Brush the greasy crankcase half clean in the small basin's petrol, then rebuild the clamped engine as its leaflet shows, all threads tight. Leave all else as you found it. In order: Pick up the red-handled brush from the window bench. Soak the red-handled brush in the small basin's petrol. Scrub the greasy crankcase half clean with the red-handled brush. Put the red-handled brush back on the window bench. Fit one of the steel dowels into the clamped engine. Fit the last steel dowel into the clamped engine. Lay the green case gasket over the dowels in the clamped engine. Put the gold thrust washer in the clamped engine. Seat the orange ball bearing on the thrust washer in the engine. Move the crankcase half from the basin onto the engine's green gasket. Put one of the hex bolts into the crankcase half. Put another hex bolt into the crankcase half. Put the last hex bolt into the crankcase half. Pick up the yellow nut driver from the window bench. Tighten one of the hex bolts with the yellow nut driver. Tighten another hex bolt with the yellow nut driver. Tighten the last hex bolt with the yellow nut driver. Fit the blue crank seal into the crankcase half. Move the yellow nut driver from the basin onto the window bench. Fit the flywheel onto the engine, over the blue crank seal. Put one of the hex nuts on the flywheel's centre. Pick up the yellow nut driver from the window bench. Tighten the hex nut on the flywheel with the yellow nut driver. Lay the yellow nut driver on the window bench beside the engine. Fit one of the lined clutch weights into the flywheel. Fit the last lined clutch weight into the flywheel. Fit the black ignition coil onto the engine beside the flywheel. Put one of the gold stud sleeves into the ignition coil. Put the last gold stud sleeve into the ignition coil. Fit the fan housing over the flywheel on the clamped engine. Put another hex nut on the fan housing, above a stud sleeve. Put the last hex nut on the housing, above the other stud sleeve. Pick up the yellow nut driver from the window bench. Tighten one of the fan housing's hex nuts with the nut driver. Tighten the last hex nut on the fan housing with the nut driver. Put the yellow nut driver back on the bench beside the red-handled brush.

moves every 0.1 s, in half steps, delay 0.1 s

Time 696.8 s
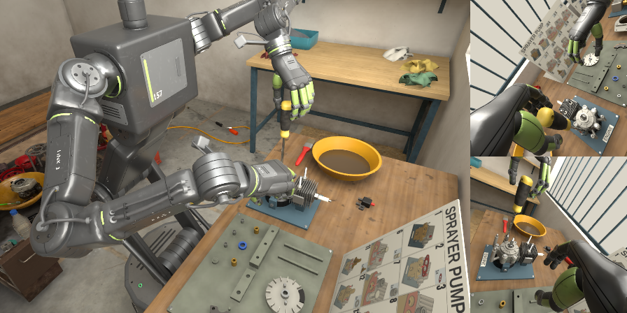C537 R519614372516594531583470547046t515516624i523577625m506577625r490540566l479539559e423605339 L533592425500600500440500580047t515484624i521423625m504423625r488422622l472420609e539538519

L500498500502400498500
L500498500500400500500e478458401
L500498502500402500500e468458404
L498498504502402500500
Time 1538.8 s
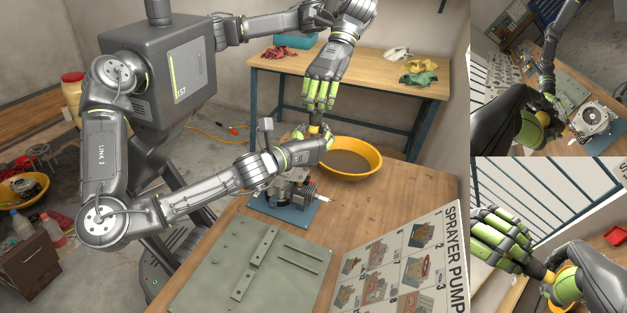C537 R548595409531500595595501469019t514531623i522565626m507566625r490543555l478542551e439608345 L547581411500600500563500577020t512471624i522439625m504433626r487440622l472439609e560552501

R497500510
Rt498524491
hold
Rt498516495i499489497m500491498 Lt499474490
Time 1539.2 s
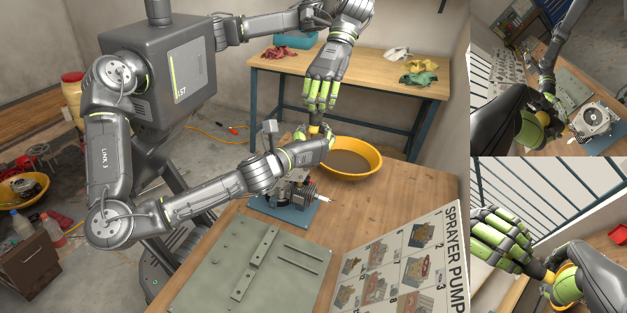C537 R548595409527500596596500473019t514531623i522565626m507566625r490543555l478542551e440612348 L547581412500600500560500580020t512471624i522439625m504433626r487440622l472439609e560552501

Rt500504499i500497499m500498499
Rt500499500i500502500m500501500 Lt500474490
Rt500497500i500503500m500503500
Rt499493500i499507500m500506500r500499501l500500501
Rt500489500i500510499m500510499r500498504l500498504 Lt501475491i498508497
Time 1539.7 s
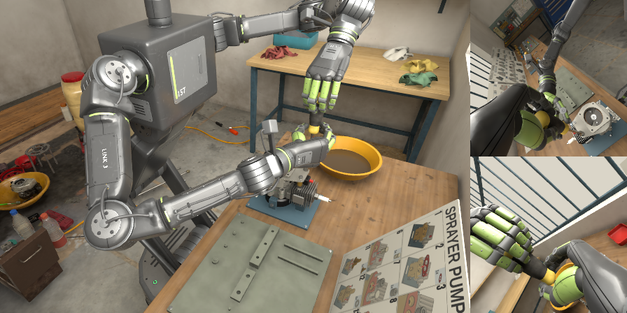C537 R548595409527500596596500473026t514528624i522569626m507569625r490543555l478542551e440612348 L547581411500600500560500580020t512471624i522439625m504433626r487440622l472439609e560552501

Ri501508499m499510500r500497505l500499503 Lt500483495i499504499m500511496r500503498
Ri501503499m500502500r500499506l501498505 Lt501483495
R500498502500494500500t501498501i501499500l501500503 Li499504499r501504498
R502498500500482500500m500497500r500499503l500500503 Lr501503499
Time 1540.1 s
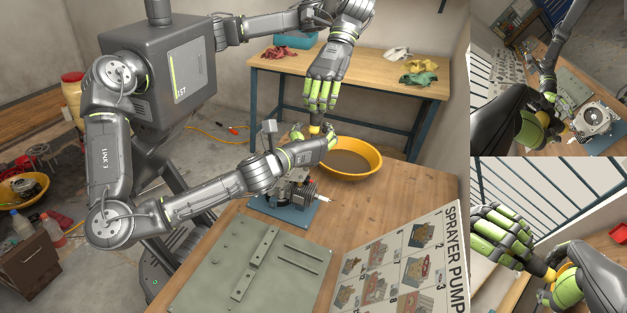C537 R548595410526500597597500474044t514519624i523577625m506578625r490540562l478539556e440612348 L547581411500600500560500580021t513471624i522438625m503433626r487440621l472439609e560552501

R504498500500470500500r500500502l500500502
R506496499500464500500r500500502
R506496499500464500500r500500502 Lt502482494
R506496501500464500500l501500501
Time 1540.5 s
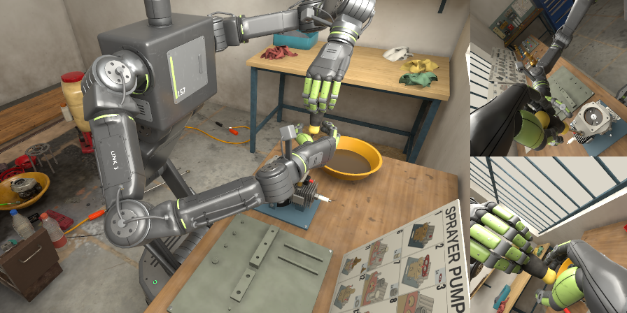C537 R549595409503500600600500497043t515518625i524576625m506576625r490540565l478540558e447615352 L547581411500600500560500580021t513471624i522438625m503433626r487440622l472439609e560552501

R506496501500464500500r500500501
R506496501500464500500
R504496500500468500500
R500496502500482500500
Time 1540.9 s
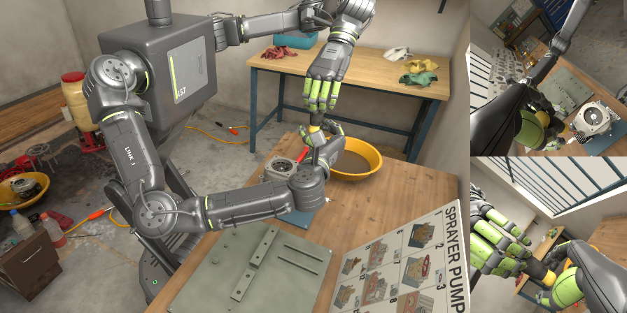C537 R549595409476500597597500524043t515518625i524576625m506576625r490540566l479540559e461613356 L547581411500600500560500580020t513471624i522438625m503433626r487440622l472439609e560552501

hold
Lt503482495
R498498500
Li498506498m501512496
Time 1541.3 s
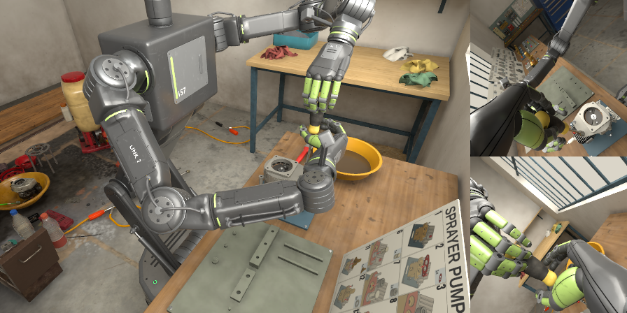C537 R549595409472500596596500528043t515518625i524576625m506576625r490540566l479540559e465612357 L547581412500600500560500580020t514471624i522438625m503433626r487440622l472439609e560552501

Lt503478493i498508498r500504499
Lt503475491i499509497m501513495
Lt503474491i499510497
R500500500
R502502498 Lm502514495
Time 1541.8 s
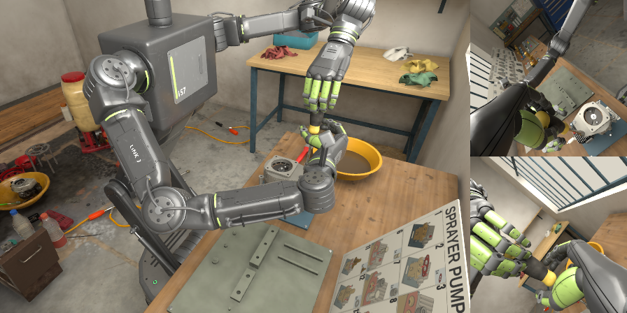C537 R549595409472500596596500528043t515518625i524576625m506576625r490540566l479540559e465612357 L547581412500600500560500580020t514470624i522438625m503433626r487441622l472439609e560552501

hold
hold
Lt503479493i499507497m501512495
Lt503483494i499505498
Rt500505500i500495500m500496500 Lt503482494
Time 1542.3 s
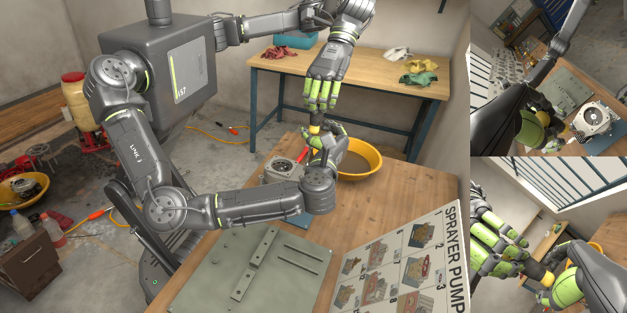C537 R550595409472500596596500528043t515518625i524576625m506576625r490540566l479540559e465611358 L547581412500600500560500580020t515470624i522438625m504433626r487441622l472439609e560552501

Lt503479493i498508498
Rt500505500i500495500m500495500 Lt503476491i498509497m501512495
Rt500505500i500495500m500496500 Lt503474490i498510497m501513495
Rt500505500i500495500m500496500
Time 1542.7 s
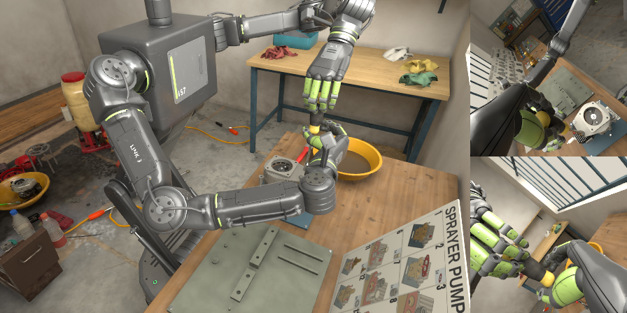C537 R550595409472500596596500528032t515523625i524570625m506571625r490540566l479540559e465611358 L547581412500600500560500580020t515470624i521438625m504433626r487441622l472439609e560552501

Rt500505500i500495500m500496500
Rt500505500i500495500m500496500
Rt500502500i500501500m500495500
Rt500508498i499496499m500497499r500500499
Rt501519494i499491497m500493497r500500497l500500498
Rt502528489i498486495m499488494
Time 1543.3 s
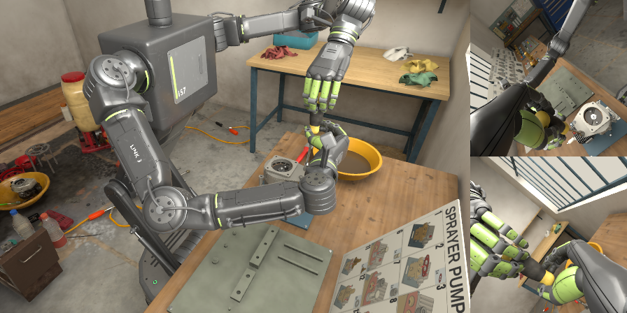C537 R550595409472500596596500528023t515528625i523566625m506566626r490540566l479540559e465611358 L547581412500600500560500580020t515470624i521437625m504433626r487441622l472439609e560552501

Rr500500497l500500497
Rt503528490i498485496m499487495r500500497
Rr500500497l501500498
Rr500500497l501501498
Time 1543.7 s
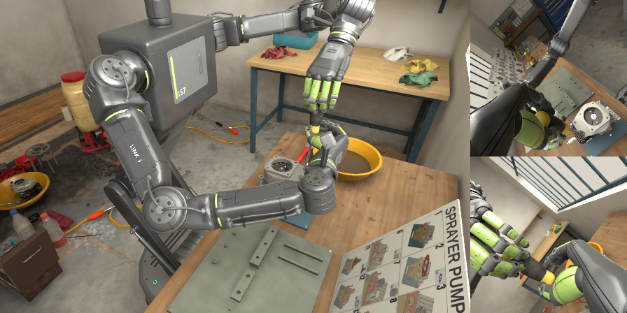C537 R550595409472500596596500528020t515530624i523565625m506566625r490540562l479540556e465611358 L547581412500600500560500580020t515470624i521437625m504433626r487441622l472439609e560552501

hold
Rt502527489r500501497l500500498
Lt502483495i499507498m500509497r501502499
Rl500500498 Lt500496499i500502499m500502499r500501500
Lt500501500i500498500m500499500r500499500l500498500
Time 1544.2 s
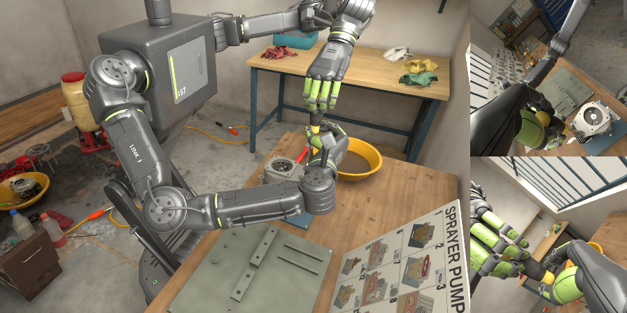C537 R550595409472500596596500528020t515530624i523565626m506566625r491540558l479540553e465611358 L547581412500600500560500580020t515470624i521437625m504433626r487441622l472439609e560552501

Rr499501499l500501499 Lt500503500i500496500m501496500r500496500l500496500
Lt500507500i500493501m501494500r500492500l500491500
Lt500519499i500481500m500483499r500479500l500483500
Rr500502499l500501499 Lt500515500i500485500m500488499r500482500l499483500
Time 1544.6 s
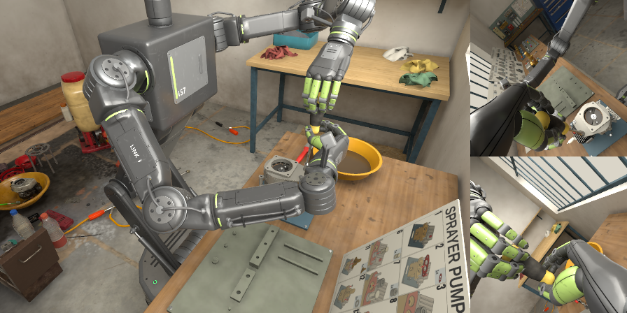C537 R550595409472499596596500528020t515530624i523565626m506566625r490541557l479541552e465611358 L547581412500600500560500580029t515475624i521433625m504429626r487436622l472434609e560552501

Lt500509500r501488499l501487499
hold
Lm500501500r500498500
L500498500l500499500
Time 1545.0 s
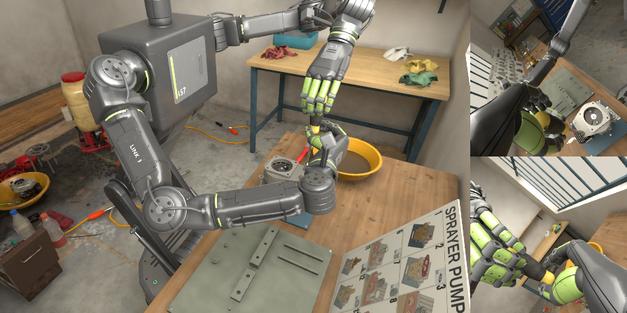C537 R550595409472499596596500528020t515530624i523565626m506566625r490543556l478542551e465611358 L547581412500600500560500580057t515489624i521418625m504417625r488418621l472416609e560552501

L502498498
L504498498
hold
hold
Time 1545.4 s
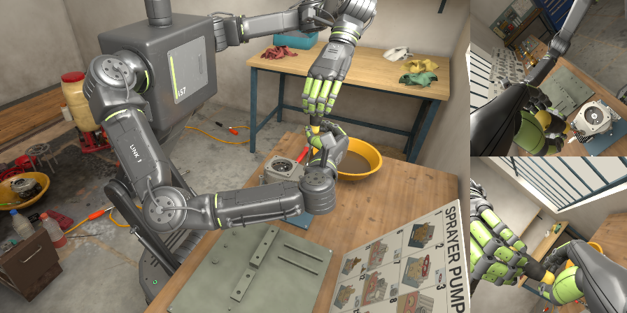C537 R550595409472499596596500528020t515530624i523565626m506566625r490543556l478542551e465611358 L548581411500600500560500580056t515489624i521418625m504418625r487417622l472415609e560552501

R498494502 L498494500
R498490502 L498492500
R498484500 L498490502
R498480500 L496488502
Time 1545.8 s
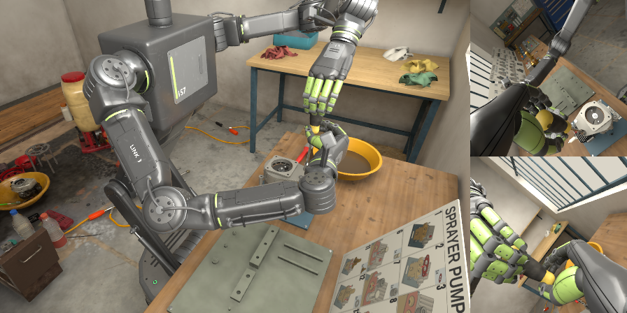C537 R550595409472500596596500528020t515530624i523564626m506566625r490543556l478542551e465611358 L548580411500600500560500580056t515489624i521418625m504418625r487417622l472415609e560552501

R496480500498502498500 L496488502498496500500
R494486499498504498500 L494490499500488500500e497486506
R491490493500510500500 L493494493500470500500
R485494486500516500500 L489496487500452500500
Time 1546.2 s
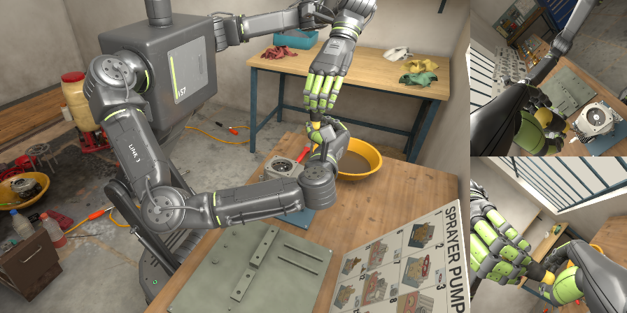C537 R550592408473500596596500527020t514530624i523564626m506566625r490543556l478542551e465610356 L548578411500600500556500583056t515489624i521418625m504418625r487417622l472415609e560550501

R480496482498520498500 L484498482500436500500
R478496482498524498500 L480498478500428500500
R476498479498524498500 L482498478500424500500e480440496
R476500479500524498500 L482498478500424500500
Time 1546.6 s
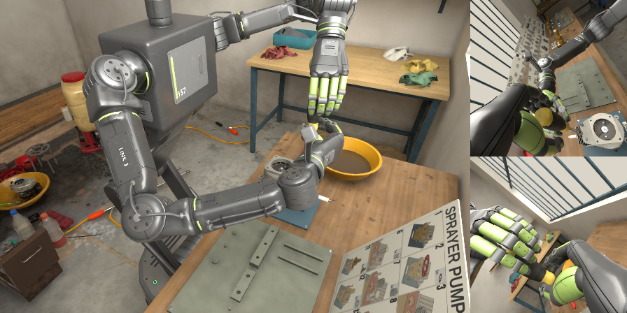C537 R547591405488501599599499512020t514530624i523564626m506566625r490543556l478542551e454612352 L545578407500600500514500599056t515489624i521418625m504418625r487417622l472415609e558543505

R482500484500520498500e453498485 L486498482500438500500
R487502489500514500500e469496489 L489498489500456500500
L496498496500476500500
R500500502500502500500
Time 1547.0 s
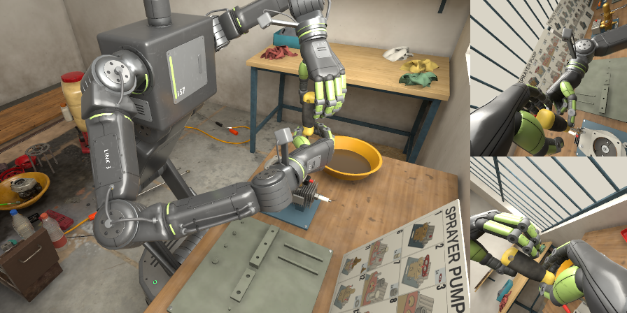C537 R543591400503502600600498497020t514530624i523564626m506566625r490543556l478542551e444613349 L542578402500600500468500595056t515489624i521418625m504418625r487417622l472415609e553531501

hold
hold
hold
hold
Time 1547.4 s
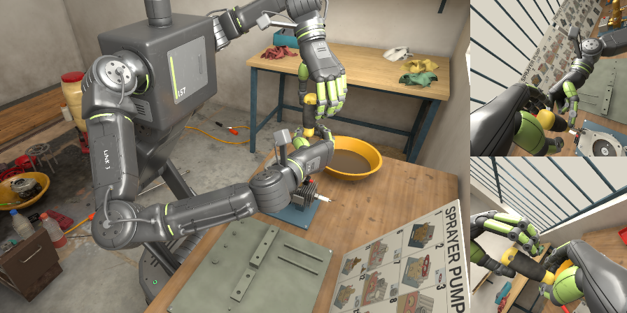C537 R543592400504501600600498496020t514530624i523564626m506566625r490543556l478542551e443613349 L542578402500600500465500594056t515489624i521418625m504418625r487417622l472415609e553531500

R498500502500506502500 L496500502
R496502502502514504500
R496502502504516504500 L496502504
R496500502502516504500
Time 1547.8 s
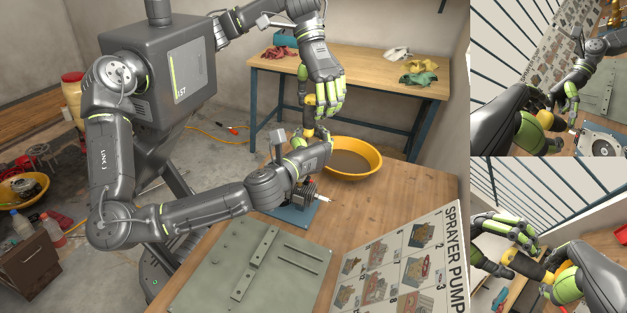C537 R543592400511501599599500489020t514530624i523564626m506566625r490543556l478542551e441613348 L542578402500600500465500594056t515489624i521418625m504418625r487417622l472415609e553531500

R498498504502512502500 L498500504
R498498504502508502500
Rt504527490i498485494m500486494
hold
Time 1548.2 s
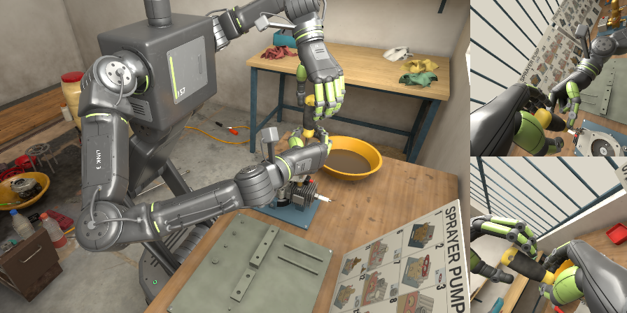C537 R543593400519499598598503481020t514530624i523564626m506566625r490543556l478542551e437612347 L542579402500600500465500594056t515489624i521418625m504418625r487417622l472415609e553531500

L498498502
R498498502
hold
hold
R500498502498500502500
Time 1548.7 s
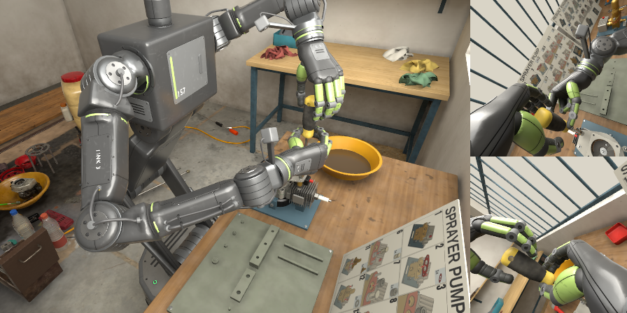C537 R543593400519499598598503481020t514530624i523564625m506566625r490543556l478542551e437612347 L542579402500600500465500594056t515489624i521418625m504418625r487417622l472415609e553531500

hold
R500498502498500502500
hold
hold
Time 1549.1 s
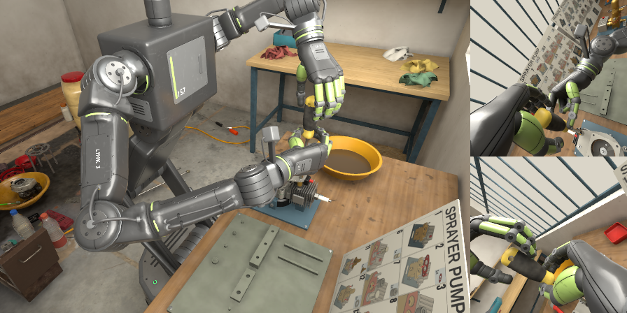C537 R543593400519501598598504481020t514530624i523564625m506566625r490543556l478542551e437611347 L542579402500600500465500594056t515489624i521418625m504418625r487417622l472415609e553531500

hold
hold
hold
Rt505527490
R500498504
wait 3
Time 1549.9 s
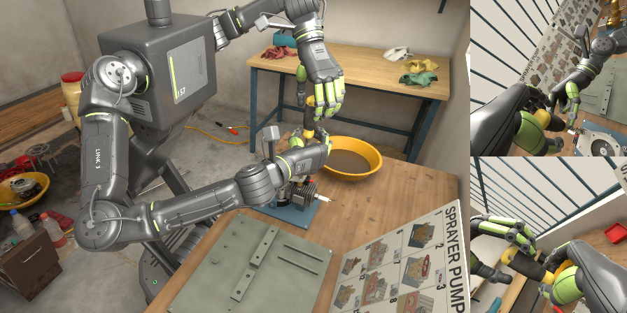C537 R543593400519501598598504481020t515529624i523564625m506565625r490543556l478542551e437611347 L542579402500600500465500594056t515489624i521418625m504418625r487417622l472415609e553531500

R500496502
hold
R502496504
hold
hold
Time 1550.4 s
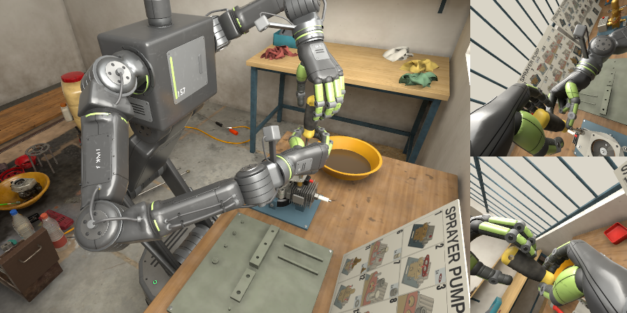C537 R544593400519501598598504481020t515529624i523564625m506565625r490543556l478542551e437611347 L542579402500600500465500594056t515489624i521418625m504418625r487417622l472415609e553531500

hold
R500498502
hold
R500498502
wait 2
R500498502
hold
R498500502
